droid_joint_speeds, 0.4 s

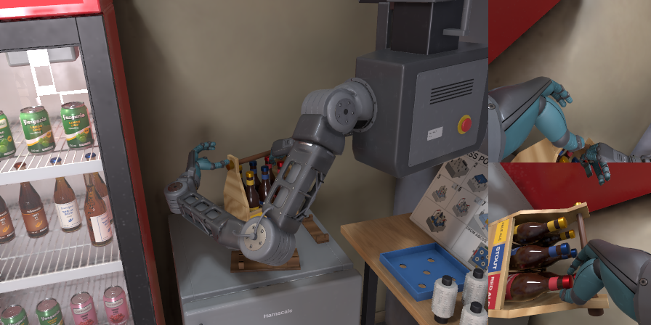R joints 58 17 -89 108 3 -74 33, 492 81 232, 56 -25 -79, 57 81 14, 18, tips 14 22 124, 15 68 125, 7 43 72, -10 40 64. L joints -13 36 16 97 140 -59 -21, 466 334 339, 9 -100 0, -93 -8 -35, 70, tips 15 -5 124, 24 -89 125, 6 -89 125, -10 -40 66. Torso joints 534. Base. Camera -693 882 843, 81 -44 -39, -50 -86 -6

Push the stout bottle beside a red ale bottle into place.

[0.05, -0.03, 0.08, 0.13, 0.09, -0.16, -0.06, 0.77, 0.000, 0.000, 0.000, 0.000, 0.003, 0.000, 0.000, 0.000, 0.005, 0.000, 0.000, 0.005, 0.00, 0.00, 0.00, 0.00, 0.00, 0.00, 0.00, 0.27, 0.000, 0.000, 0.000, 0.000, 0.000, 0.000, 0.000, 0.000, 0.000, 0.000, 0.000, 0.000, 0.000, 0.000, 0.000, 0.000]
